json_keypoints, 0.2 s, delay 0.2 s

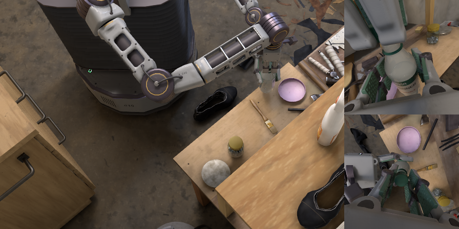R 621 -327 621, 1 1 -100, 2 -100 -1, 27. L 622 -333 533, 21 -90 -38, -97 -23 1, 54. Camera 536 -1173 2081, -15 40 -90, 99 9 -13
{"right": {"points": [620.0, -327.3, 740.9, 620.4, -303.1, 621.1, 621.4, -350.2, 620.8]}, "left": {"points": [596.4, -224.9, 577.8, 585.6, -341.7, 533.1, 657.5, -324.8, 532.4]}}

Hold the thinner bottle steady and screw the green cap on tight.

{"right": {"points": [620.0, -327.4, 744.7, 620.5, -309.4, 624.8, 621.2, -344.2, 624.6]}, "left": {"points": [596.7, -224.0, 577.2, 591.3, -339.4, 532.1, 652.4, -325.0, 531.6]}}
